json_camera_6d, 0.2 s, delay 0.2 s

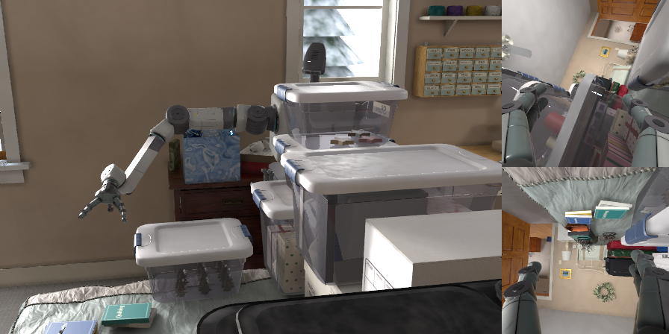R -529 177 1882, 6 60 -79, 99 5 11, 126, tips 0 -75 145, 12 74 147, -12 74 146. L 46 79 2092, -25 -14 -96, -26 96 -7, 112, tips 0 65 146, 12 -64 147, -12 -64 147. Camera 911, -1 -96 -26
{"right": {"position": [-0.529, 0.177, 1.882], "rotation": [-0.102, 0.795, 0.598, 0.993, 0.046, 0.108], "gripper": 0.126, "thumb": [0.000, -0.075, 0.145], "index": [0.012, 0.074, 0.147], "middle": [-0.012, 0.074, 0.146]}, "left": {"position": [0.046, 0.079, 2.092], "rotation": [-0.933, -0.233, 0.274, -0.262, 0.962, -0.072], "gripper": 0.112, "thumb": [0.000, 0.065, 0.146], "index": [0.012, -0.064, 0.147], "middle": [-0.012, -0.064, 0.147]}}

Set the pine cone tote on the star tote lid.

{"right": {"position": [-0.529, 0.216, 1.892], "rotation": [-0.102, 0.793, 0.601, 0.993, 0.046, 0.107], "gripper": 0.126, "thumb": [0.000, -0.075, 0.146], "index": [0.012, 0.075, 0.146], "middle": [-0.012, 0.075, 0.146]}, "left": {"position": [0.046, 0.118, 2.102], "rotation": [-0.933, -0.234, 0.274, -0.262, 0.962, -0.073], "gripper": 0.112, "thumb": [0.000, 0.065, 0.146], "index": [0.012, -0.064, 0.147], "middle": [-0.012, -0.064, 0.147]}}
